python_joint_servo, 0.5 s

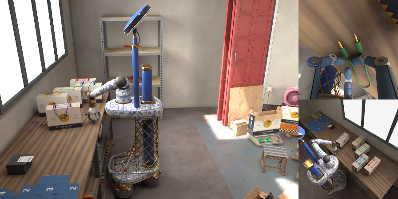R joints -96 67 -72 133 79 64 42, 309 184 9, -7 -5 -100, 32 -95 3, 19, tips 0 -18 133, 15 8 133, -16 9 132. Torso joints 571. Base. Camera -28 2340 1039, -6 -93 -36, -100 7 -1
arm.servo_j([-1.668, 1.177, -1.248, 2.315, 1.387, 1.109, 0.724])
arm.gripper.move(0.019)
arm.move_thumb(0.000, -0.018, 0.133)
arm.move_index(0.015, 0.008, 0.133)
arm.move_middle(-0.016, 0.009, 0.132)
torso.move(0.571)
base.move(0.000, 0.000, 0.000)

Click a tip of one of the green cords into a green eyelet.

arm.servo_j([-1.655, 1.190, -1.221, 2.313, 1.419, 1.094, 0.706])
arm.gripper.move(0.020)
arm.move_thumb(0.000, -0.018, 0.132)
arm.move_index(0.016, 0.009, 0.132)
arm.move_middle(-0.016, 0.008, 0.132)
